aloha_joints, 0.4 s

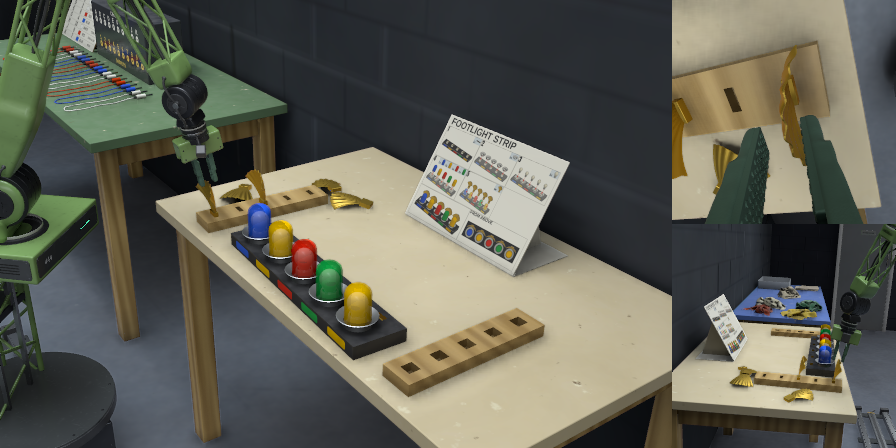R joints -12 16 139 19 16 43, 555 124 120, 14 12 -98, -74 -64 -18, 25. Torso joints 547. Base. Camera 1223 -1721 959, -16 88 -44, 98 18 0
[-0.204, 0.282, 2.431, 0.323, 0.279, 0.756, 0.24, 0.547, 0.000, 0.000, 0.000]

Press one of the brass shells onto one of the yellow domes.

[-0.205, 0.308, 2.442, 0.370, 0.244, 0.708, 0.24, 0.547, 0.000, 0.000, 0.000]
